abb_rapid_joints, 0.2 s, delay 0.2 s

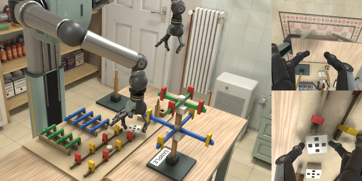R joints 89 11 -118 63 -64 12 -57, 620 -108 40, -1 0 -100, -92 -38 1, 67, tips 0 -44 145, 23 102 129, 0 41 147, -23 102 129. L joints 131 56 -134 101 -78 19 -52, 510 402 252, 0 0 -100, 100 0 0, 40, tips 0 30 145, 23 -103 129, 0 -27 146, -23 -95 135. Torso joints 820. Base. Camera 1214 -1026 795, -49 74 -46, 82 57 6
T_ROB_R: MoveAbsJ [89.3,11.1,-118.1,63.5,-64.2,11.8,-57.3], vmax, fine, tool0;
T_ROB_R: g_MoveTo 67.4;
T_ROB_R: Set_thumb [0.0,-43.8,145.1];
T_ROB_R: Set_index [23.0,102.1,129.2];
T_ROB_R: Set_middle [0.0,41.3,146.7];
T_ROB_R: Set_ring [-23.0,102.1,129.2];
T_ROB_L: MoveAbsJ [130.8,56.2,-133.9,101.0,-77.7,19.4,-51.5], vmax, fine, tool0;
T_ROB_L: g_MoveTo 39.5;
T_ROB_L: Set_thumb [0.0,29.8,144.9];
T_ROB_L: Set_index [23.0,-102.6,129.2];
T_ROB_L: Set_middle [0.0,-27.5,146.4];
T_ROB_L: Set_ring [-23.0,-95.5,135.2];
Set_torso [819.7];
Set_base [0.0,0.0,0.0];

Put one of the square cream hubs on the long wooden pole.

T_ROB_R: MoveAbsJ [88.9,10.9,-118.3,63.1,-63.9,11.6,-57.4], vmax, fine, tool0;
T_ROB_R: g_MoveTo 64.5;
T_ROB_R: Set_thumb [0.0,-41.1,145.1];
T_ROB_R: Set_index [23.0,102.4,129.2];
T_ROB_R: Set_middle [0.0,38.8,146.7];
T_ROB_R: Set_ring [-23.0,102.4,129.2];
T_ROB_L: g_MoveTo 39.9;
T_ROB_L: Set_thumb [0.0,30.0,144.4];
T_ROB_L: Set_index [23.0,-101.9,129.2];
T_ROB_L: Set_middle [0.0,-27.8,146.4];
T_ROB_L: Set_ring [-23.0,-99.5,131.6];
Set_base [-0.1,0.0,0.0];
